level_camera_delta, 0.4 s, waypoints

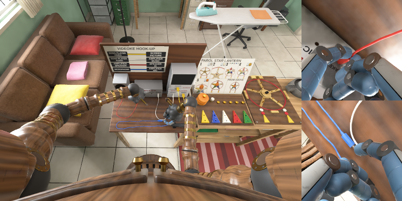R 116 952 380, -45 89 0, 89 45 0, 0, tips 0 22 146, 20 0 179, 0 -24 102, -20 0 179. L -108 941 569, 0 93 37, 0 37 -93, 0, tips 0 -23 144, 11 -2 179, 0 24 102, -11 -1 180. Base. Head 0 60. Camera 1009, 0 87 49, 100 0 0

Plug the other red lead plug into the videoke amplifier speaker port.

R500500500t500506491i500500500m500499508r500500499 L499500498501500500500t500494492i485495491m500501508r515491490 B500500500 E501500
